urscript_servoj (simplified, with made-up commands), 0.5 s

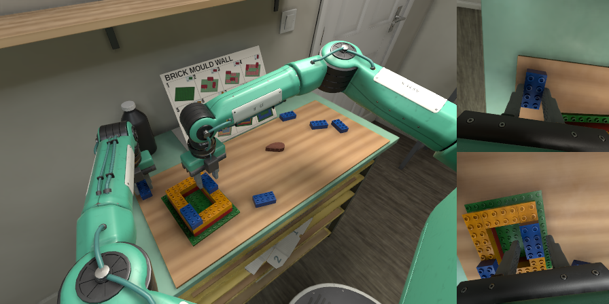R joints 104 6 -104 77 -75 81 78, 626 57 84, 2 -1 -100, -18 -98 1, 44. L joints 94 19 -100 50 98 -85 14, 788 186 35, 0 0 -100, -30 -95 0, 30. Torso joints 552. Camera 287 315 600, 50 -52 -70, -74 -67 -4
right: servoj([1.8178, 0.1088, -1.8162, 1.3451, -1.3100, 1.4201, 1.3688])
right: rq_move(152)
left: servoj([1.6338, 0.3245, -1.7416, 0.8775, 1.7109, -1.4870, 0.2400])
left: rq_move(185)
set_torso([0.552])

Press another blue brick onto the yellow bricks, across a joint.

right: servoj([1.8378, 0.2204, -1.7951, 1.4203, -1.3085, 1.4448, 1.1834])
left: servoj([1.7163, 0.3605, -1.7216, 1.0049, 1.7337, -1.5606, -0.0343])
left: rq_move(208)
